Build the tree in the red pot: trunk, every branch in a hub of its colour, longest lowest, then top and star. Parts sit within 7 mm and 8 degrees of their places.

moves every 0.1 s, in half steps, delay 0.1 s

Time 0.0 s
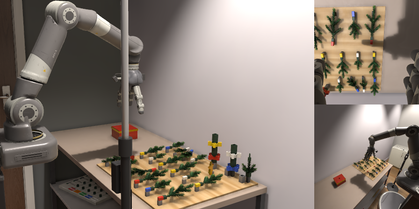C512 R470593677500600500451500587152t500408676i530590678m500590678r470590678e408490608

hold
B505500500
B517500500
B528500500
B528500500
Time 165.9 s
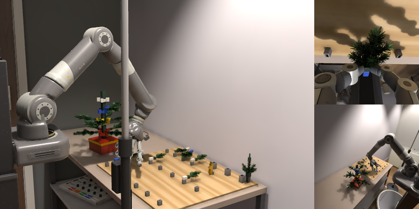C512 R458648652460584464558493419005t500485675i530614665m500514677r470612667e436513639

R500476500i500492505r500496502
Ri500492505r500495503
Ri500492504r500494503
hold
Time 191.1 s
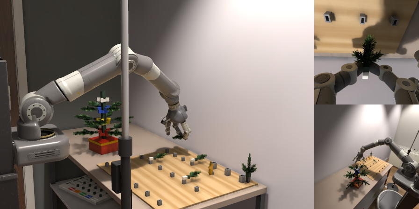C512 R534639713528592528444492582005t500484675i530596676m500512678r470596676e464533621

R438426511498514501500
R434422512499516503500
R434420512499516503500e451442501
R434422512498516501500e450446499
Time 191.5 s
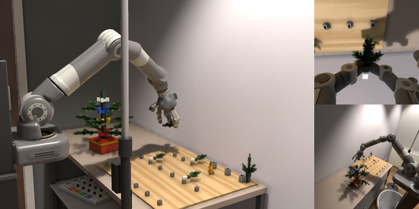C512 R520622715531592524454492588005t500484675i530595676m500512678r470595676e454519622

R431424511498516501500
R429424512499516503500
R428424513498516504500
R429428512498516504500
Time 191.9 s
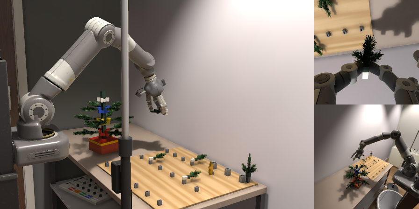C512 R504605718533592520465492593005t500484675i530595676m500512678r470595676e442507621

R426430514498516501500
R424430515498514501500
R423430514499514503500
R423434514499516503500
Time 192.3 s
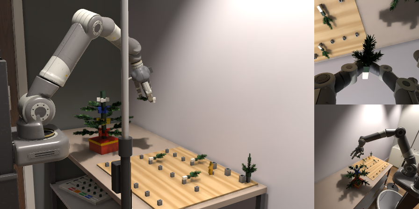C512 R487589721534593516476492597005t500484675i530595676m500512678r470595676e429499622

R420436513498514501500
R417440515497514502500
R414446515498514504500
R413452516499512503500
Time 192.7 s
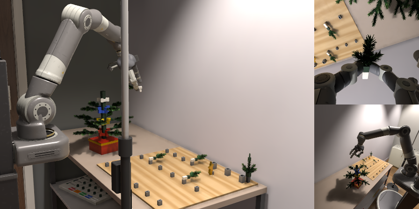C512 R469575723534593511488493599005t500484675i530595676m500512678r470595676e419494622

R408460516499512503500
R404468517499510503500
R402484518499508503500
R401500516498506501500
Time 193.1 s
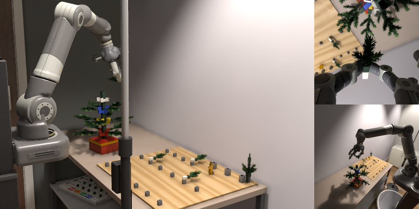C512 R448567727534594509496492600005t500484675i530595676m500512678r470595676e411491624

R402512518498504501500
R407522517499504503500
R413528516e491508520
R419532514499502503500
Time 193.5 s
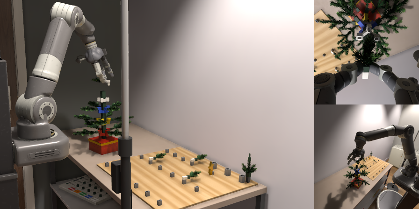C512 R426570731533594507500493600005t500484675i530595676m500512678r470595676e405492627

R434540512
R454548510499502503500
R478548507
R504542502501500502500
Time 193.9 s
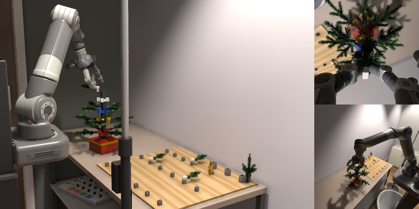C512 R413580733532595506502494600005t500484675i530595676m500512678r470595676e404494633

R511526498
R506510498
hold
hold
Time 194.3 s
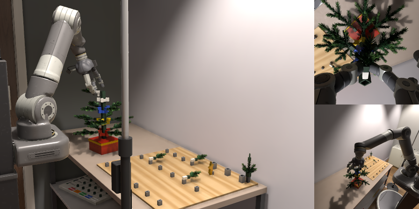C512 R415585733531595506502493600005t500484675i530595676m500512678r470595676e405495634

hold
hold
R502506499501500502500
R502512499
R502514499499500503500
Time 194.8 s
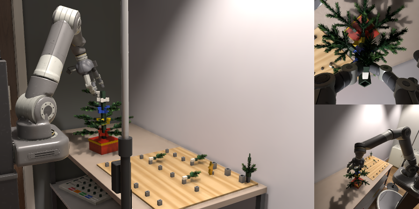C512 R415586733531595507502493600005t500484675i530595676m500512678r470595676e406495634

R500516500499500503500
R502520499500500504500
R501520497502500506500
hold
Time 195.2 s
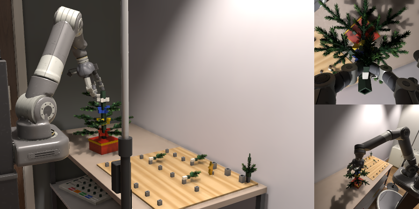C512 R415590733528596506502493600005t500484675i530595676m500512678r470595676e407496635

R500502500
hold
hold
Rt500514494m500477489r500499501
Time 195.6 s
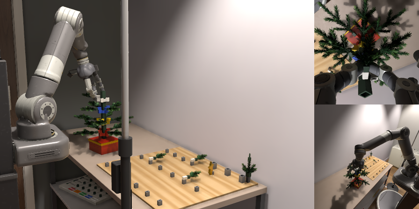C512 R415591733527596507502492600005t500484675i530595676m500512678r470595676e407496634

R500498500t500505498m500492497r500500501
Rt500499500m500501500r500500499
Rt500498500m500502500r500500499
Rt500497500m500503500
Rt500496500m500503500r500501500
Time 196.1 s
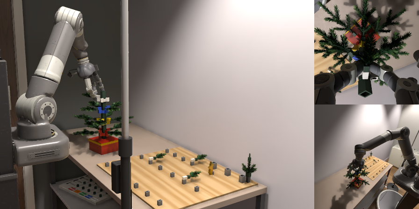C512 R415591733527596507502492600009t500482675i530595676m500515678r470595676e407496634

Rt500492500i500514493m500509499r500515493
Rt500494501i500520489m500507500r500517491
Ri500522486r500520488
Ri500515489r500516488
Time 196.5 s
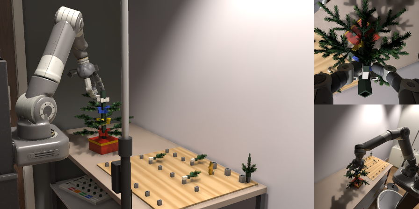C512 R415591733527596507502492600022t500476675i530606671m500521678r470606670e407496634

Ri500511491r500512491
R500496500r500507494
R493480500i500504497r500504497
R486462497i500502498
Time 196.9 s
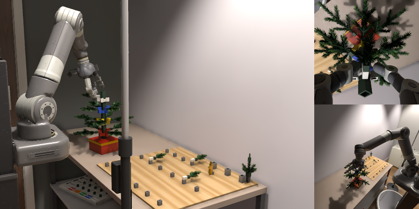C512 R415590733527596507502492600025t500474676i530622659m500523678r470622659e407496634

R495452482498496501500
R516454466499494503500
R547466448500492504500i500505496
R569482434500488507500i500505496
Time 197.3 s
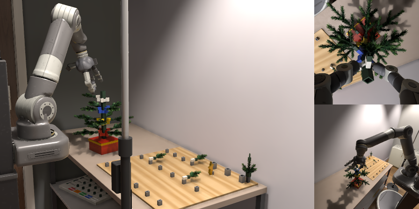C512 R415581730526596508499492600025t500474676i530620661m500523678r470625657e405492628

R580496429500488507500
R585506429500488507500
R584512431499488506500
R586516435499488506500
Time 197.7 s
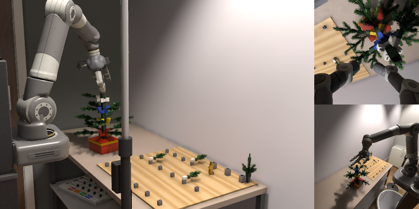C512 R432579714520597510490492599025t500474676i530624657m500523678r470624657e404486613

R587522439497488507500
R589526443497490507500
R592530448499490506500
R592532450499488506500
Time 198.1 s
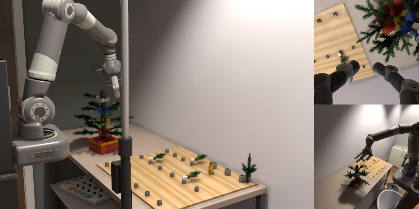C512 R451584701515598511481492598025t500474676i530625657m500523678r470624657e406485606

R594536454499488506500e554514491
R594540461499488506500
R595544463499490506500
R593544467499490506500
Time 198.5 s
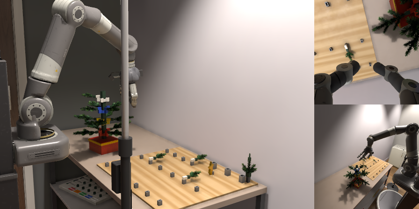C512 R472592691509599511472492596025t500474676i530625657m500523678r470624657e417488605

R592548469498488504500
R593550474499488503500
R592552477499490503500
R591554479498490504500
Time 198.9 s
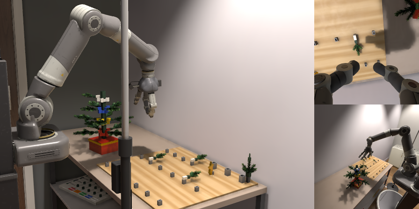C512 R493603684503599511464491593025t500474676i530625657m500523678r470624657e434496605

R592558484498490504500
R591558486499490503500
R588558489499490503500
R588560489499492503500
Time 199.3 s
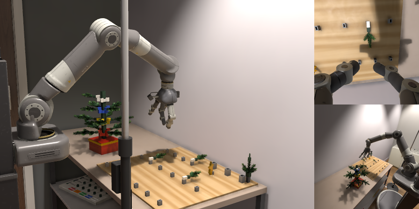C512 R514616680499600509457491590025t500474676i530625657m500523678r470624657e451510608

R586562490499492503500
R583564492499490503500
R578564492498490501500
R572566494498492501500
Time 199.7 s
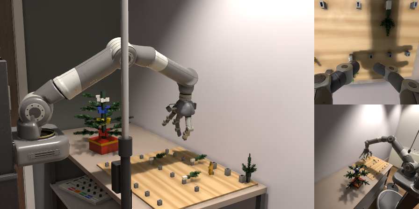C512 R533630678494600508451490586025t500474676i530625657m500523678r470624657e465529612

R563570495498494501500
R551570498498496501500
R532560498
R512544500501498497500
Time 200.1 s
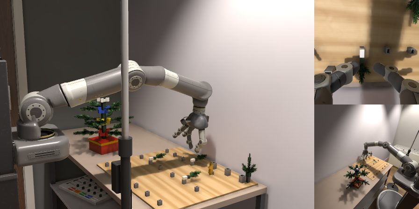C512 R547645676491599506447490584025t500474676i530625657m500523678r470624657e473552620

R503520501
hold
R501500502500500500500
R500500500
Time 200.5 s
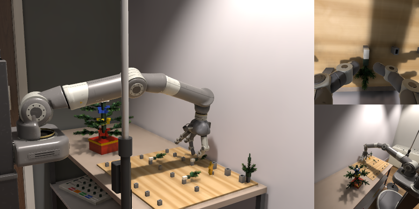C512 R549651676492600506446491583025t500474676i530625657m500523678r470624657e474557620

hold
R500500500
R498512501
R498526501t500505500m500496500
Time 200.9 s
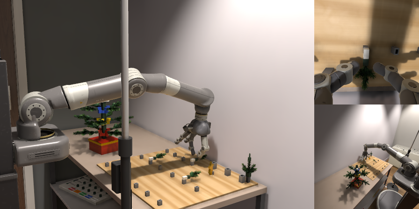C512 R549652676492600506446491583025t500474676i530625657m500523678r470624657e474557621

R498530501t500506500m500495500
R497524499m500495500
R499512498t500506500m500495500
Rt500506500m500495500
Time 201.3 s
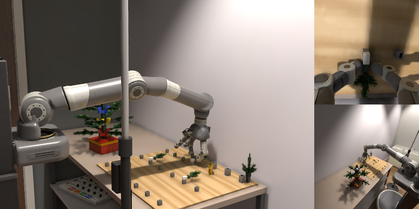C512 R548657676492599506446491583015t500479676i530625657m500518678r470624657e474560621

R500500500t500506500m500495500
Rt500503500m500495500
Rt500505498i500499501m500493497r500499501
R500498500t500512494i500496503m500482491r500495504
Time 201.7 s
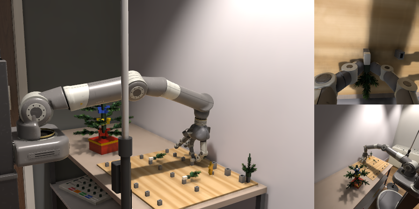C512 R548657676492600506446491583008t500483677i530625657m500515679r470624657e474560621

R501484502t500519490i500492506m500472484r500493506
R501466502t500520490i500493506m500470484r500493506
R500448500t500520490i500492506r500492506
R500440500t500520491i500492506r500492506
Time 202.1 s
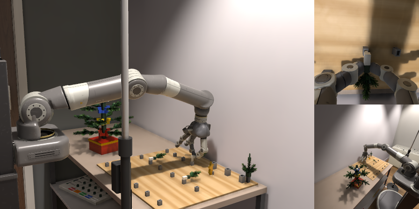C512 R549652677492600506446491583005t500485675i530618663m500514677r470618663e474558621

R502444499i500492506r500492506
R500458500i500492505r500492505
R500478500i500492505r500493504
Ri500493504r500496502
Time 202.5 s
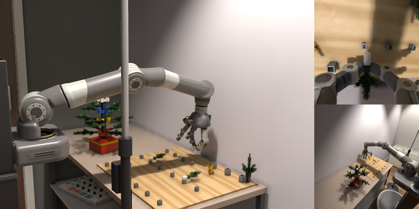C512 R549641677492600506446491583005t500485675i530608670m500514677r470607670e473552620

Ri500493504r500495503
R500500500i500494503r500494503
R498498501500502500500
R486492504500508500500i500496502
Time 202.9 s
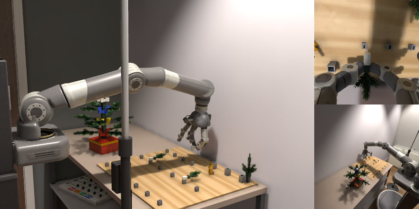C512 R549641676492600506446491584005t500485675i530600674m500514677r470601674e472552621

R472484508500514500500i500496501r500496502
R455472512499522498500e484436475
R440466517500530500500e474422474
R432462520502534499500
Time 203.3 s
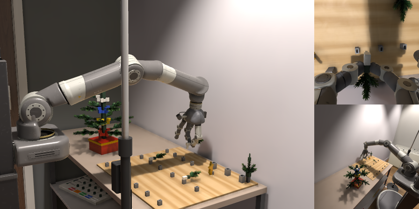C512 R541637679494600507458491590005t500485675i530595676m500514677r470597676e470543618

R430460521502536499500
R430460521501536502500
R430460521501536502500
R430462521500536500500
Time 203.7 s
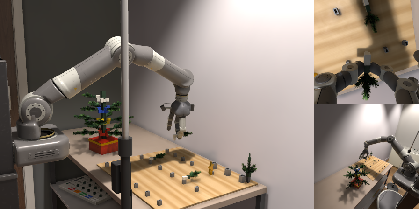C512 R525628683497600509485490598005t500485675i530595676m500514677r470596676e462525615

R430460521500534500500
R430460521501534502500
R432462520501536502500
R430462521500536500500
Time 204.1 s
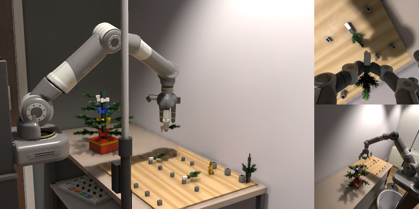C512 R510620688500599510512490599005t500485675i530595676m500514677r470596676e450512615

R430462521500534500500
R430460521498534501500
R433460522498536501500
R431462523500536500500
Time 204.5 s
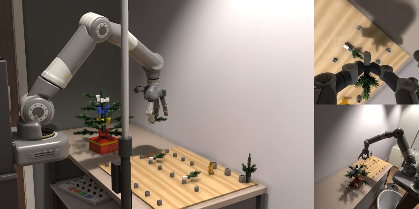C512 R494611693503599510539490592005t500485675i530595676m500514677r470596676e438502616

R429462522500534500500
R430462521500534500500
R430462521500536500500
R430462521500536500500
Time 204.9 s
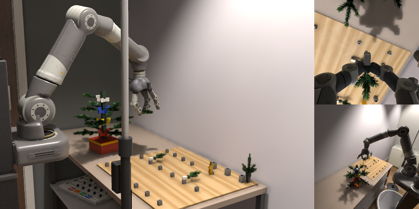C512 R479603698506599509562489577005t500485675i530595676m500514677r470596676e425495617

R430462521498536501500
R431462523498536501500
R431462523500534500500
R430460521500534500500
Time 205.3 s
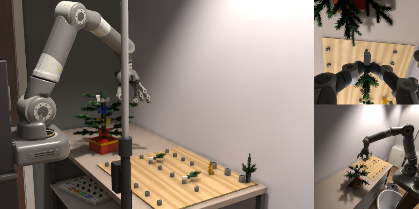C512 R463594703509599507582489557005t500485675i530595676m500514677r470596676e414490617

R430460521498536501500
R433462522498536501500
R434464523500534500500
R434466523499534498500
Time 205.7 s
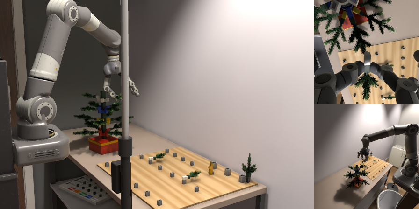C512 R447585707510599504594489532005t500485675i530595676m500514677r470596676e406488617

R434470523498532501500
R439478527498530501500
R445488529500530500500
R452502533500526500500
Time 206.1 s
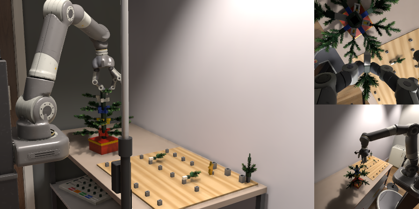C512 R433579713512599500599488508005t500485675i530595676m500514677r470596676e402488619

R462516537500520500500
R478526533500512500500
R491528523
R499516510
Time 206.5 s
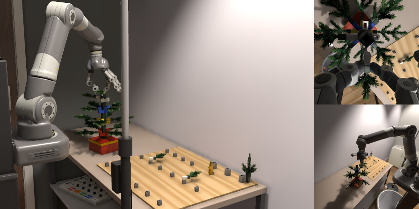C512 R426583720512599498599488494005t500485675i530595676m500514677r470596676e402490626

hold
R500500500
hold
R500502500
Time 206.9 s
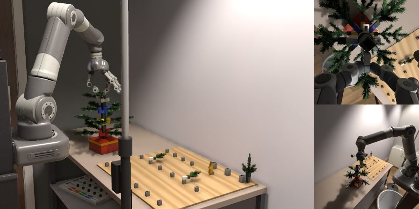C512 R426584721512599499599488494005t500485675i530595676m500514677r470596676e403491628

R500506500498500501500
R500512500497500499500
R499516503497500499500
R498516501
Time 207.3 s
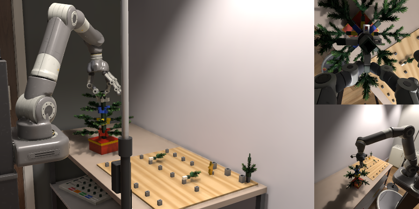C512 R426587721512599498599488495005t500485675i530595676m500514677r470596676e403492629

R500518500496500500500
R502520499494500502500
R501514502
hold
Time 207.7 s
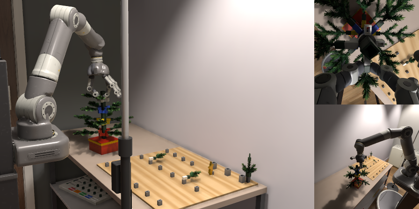C512 R426591721511599494599489495005t500485675i530595676m500514677r470596676e404493632

hold
hold
Rt500515493i500499501m500477489r500499500
R500498500t500505498i500500501m500492497
Rt500499500i500500499m500501500r500501500
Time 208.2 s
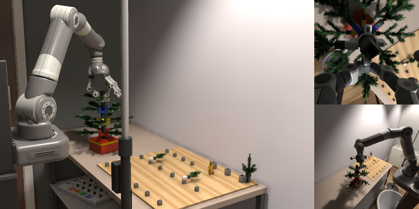C512 R426590721511599494599489495005t500485675i530595676m500514677r470596676e404494632

Rt500498500i500500499m500502500r500501500
Rt500497500m500503500
Rt500496500i500501500m500503500
Rt500492500i500515493m500507500r500514492
